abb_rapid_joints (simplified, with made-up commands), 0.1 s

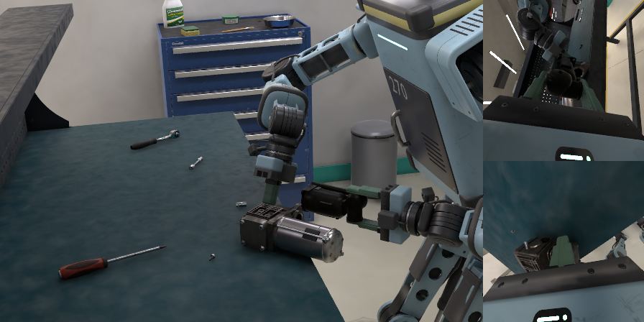R joints 76 35 -88 118 -138 68 131, 412 -56 39, 31 30 -90, -62 -65 -43, 0. L joints -11 44 -42 131 -124 -15 -138, 249 78 91, 71 -71 0, 0 0 -100, 60. Torso joints 468. Base. Camera 663 1385 697, -13 -93 -34, -99 15 -5
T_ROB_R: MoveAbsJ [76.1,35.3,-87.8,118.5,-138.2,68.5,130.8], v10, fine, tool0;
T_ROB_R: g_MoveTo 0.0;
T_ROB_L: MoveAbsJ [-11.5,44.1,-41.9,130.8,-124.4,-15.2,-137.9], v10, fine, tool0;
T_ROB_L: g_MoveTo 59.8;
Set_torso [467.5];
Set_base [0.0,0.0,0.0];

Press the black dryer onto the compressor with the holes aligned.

T_ROB_R: g_MoveTo 1.0;
T_ROB_L: MoveAbsJ [-8.9,44.8,-45.0,127.2,-126.1,-18.9,-135.4], v150, fine, tool0;
T_ROB_L: g_MoveTo 49.9;
Set_base [0.2,0.0,0.0];
